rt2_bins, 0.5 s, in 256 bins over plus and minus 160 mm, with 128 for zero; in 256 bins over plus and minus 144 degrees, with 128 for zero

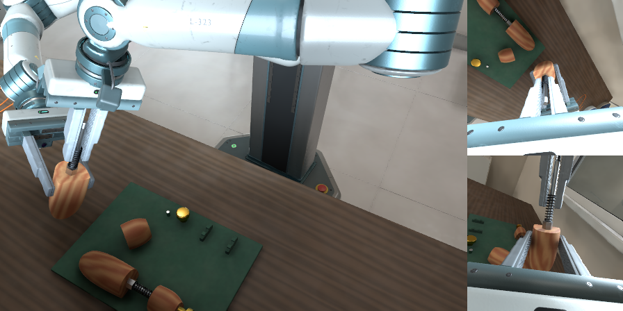R 685 -38 188, 41 89 -19, 87 -32 38, 57. L 661 -17 259, 28 -32 -90, 79 -45 41, 15. Base. Camera 893 441 748, -56 -37 -74, -56 83 1

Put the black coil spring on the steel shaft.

0 128 128 128 128 128 128 162 128 128 128 128 128 128 198 128 128 128
